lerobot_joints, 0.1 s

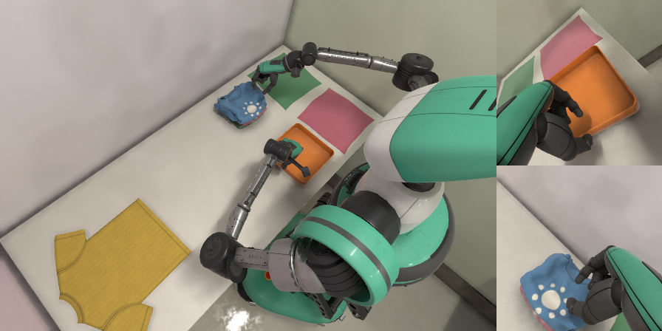R joints 67 60 -72 94 84 -38 8, 575 -196 155, 3 27 -96, 90 41 14, 13, tips 15 27 124, 15 67 125, 6 43 74, -10 40 66, -22 39 59. L joints 45 28 -71 115 55 -64 -13, 308 -82 74, -1 0 -100, -4 100 0, 17, tips 15 -24 124, 15 -69 125, 6 -43 74, -10 -41 66, -21 -39 59. Torso joints 276. Base. Camera 129 442 992, 26 -39 -88, -71 -70 10
{"right_j1.pos": 67.2, "right_j2.pos": 59.5, "right_j3.pos": -72.1, "right_j4.pos": 94.0, "right_j5.pos": 83.5, "right_j6.pos": -37.8, "right_j7.pos": 7.9, "right_grip.pos": 13, "right_thumb_x.pos": 15.0, "right_thumb_y.pos": 27.4, "right_thumb_z.pos": 124.0, "right_index_x.pos": 15.4, "right_index_y.pos": 66.7, "right_index_z.pos": 124.9, "right_middle_x.pos": 6.2, "right_middle_y.pos": 43.3, "right_middle_z.pos": 74.2, "right_ring_x.pos": -9.6, "right_ring_y.pos": 40.0, "right_ring_z.pos": 65.7, "right_little_x.pos": -21.7, "right_little_y.pos": 39.4, "right_little_z.pos": 59.5, "left_j1.pos": 44.7, "left_j2.pos": 27.9, "left_j3.pos": -70.6, "left_j4.pos": 115.0, "left_j5.pos": 55.4, "left_j6.pos": -63.9, "left_j7.pos": -13.5, "left_grip.pos": 17, "left_thumb_x.pos": 14.7, "left_thumb_y.pos": -24.5, "left_thumb_z.pos": 124.1, "left_index_x.pos": 15.3, "left_index_y.pos": -69.0, "left_index_z.pos": 125.4, "left_middle_x.pos": 6.0, "left_middle_y.pos": -43.4, "left_middle_z.pos": 74.0, "left_ring_x.pos": -9.7, "left_ring_y.pos": -40.7, "left_ring_z.pos": 65.7, "left_little_x.pos": -21.4, "left_little_y.pos": -38.9, "left_little_z.pos": 59.3, "t1.pos": 276.0, "forward.pos": 0.0, "left.pos": 0.0, "turn_left.pos": 0.0}

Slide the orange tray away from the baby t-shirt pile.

{"right_j1.pos": 67.2, "right_j2.pos": 59.5, "right_j3.pos": -72.1, "right_j4.pos": 94.0, "right_j5.pos": 83.5, "right_j6.pos": -37.8, "right_j7.pos": 7.9, "right_grip.pos": 13, "right_thumb_x.pos": 15.1, "right_thumb_y.pos": 27.2, "right_thumb_z.pos": 124.0, "right_index_x.pos": 15.3, "right_index_y.pos": 65.8, "right_index_z.pos": 124.8, "right_middle_x.pos": 6.0, "right_middle_y.pos": 43.5, "right_middle_z.pos": 74.5, "right_ring_x.pos": -9.6, "right_ring_y.pos": 39.9, "right_ring_z.pos": 65.6, "right_little_x.pos": -21.5, "right_little_y.pos": 39.5, "right_little_z.pos": 59.6, "left_j1.pos": 44.0, "left_j2.pos": 28.1, "left_j3.pos": -71.0, "left_j4.pos": 114.5, "left_j5.pos": 55.1, "left_j6.pos": -62.8, "left_j7.pos": -14.3, "left_grip.pos": 17, "left_thumb_x.pos": 14.9, "left_thumb_y.pos": -24.9, "left_thumb_z.pos": 124.1, "left_index_x.pos": 15.1, "left_index_y.pos": -68.7, "left_index_z.pos": 125.3, "left_middle_x.pos": 6.1, "left_middle_y.pos": -43.5, "left_middle_z.pos": 73.6, "left_ring_x.pos": -9.7, "left_ring_y.pos": -40.7, "left_ring_z.pos": 65.9, "left_little_x.pos": -21.0, "left_little_y.pos": -39.7, "left_little_z.pos": 59.2, "t1.pos": 276.0, "forward.pos": 0.0, "left.pos": 0.0, "turn_left.pos": 0.0}
